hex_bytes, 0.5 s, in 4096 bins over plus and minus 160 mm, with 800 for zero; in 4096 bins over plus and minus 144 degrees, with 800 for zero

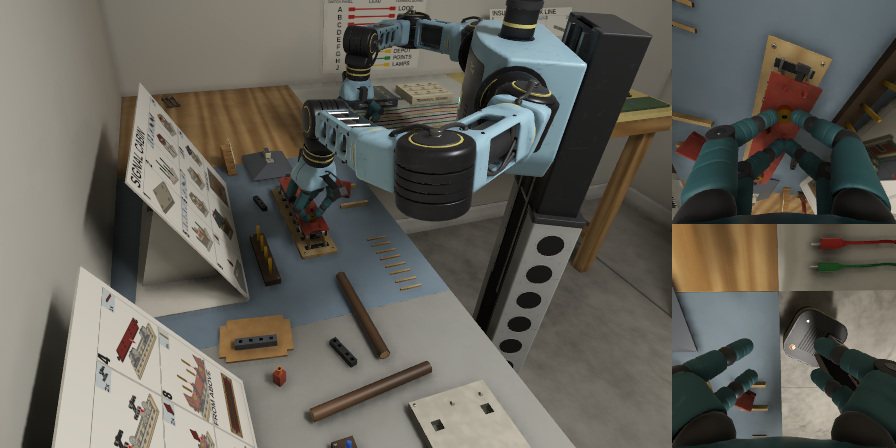R 70 488 1137, 0 100 0, 94 0 34, 57, tips 19 -37 119, 19 36 119, -19 36 119, -19 -36 119. L -36 521 786, -14 97 18, -79 0 -61, 12, tips 19 14 130, 19 -14 130, -19 -4 130, -19 6 130. Base. Camera 588, 3 58 82, 100 -4 0

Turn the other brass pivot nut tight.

8008008008008008007E480080080080080080080080080080080080085B74B7EB8B67FCAF6FFE800800800800800800800800800800800800800800800
